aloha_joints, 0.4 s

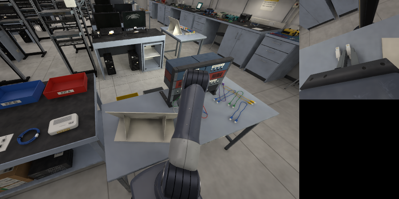R joints 35 63 82 -23 76 161, 296 -269 18, -70 4 -71, 5 100 0, 14. Torso joints 525. Base. Head -20 45. Camera 18 124 753, 66 -24 -71, -34 -94 0
[0.616, 1.104, 1.427, -0.397, 1.322, 2.818, 0.12, 0.525, 0.000, 0.000, 0.000, -0.351, 0.785]

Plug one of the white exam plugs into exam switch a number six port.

[0.616, 1.084, 1.435, -0.396, 1.333, 2.813, 0.00, 0.525, 0.000, 0.000, 0.000, -0.350, 0.785]
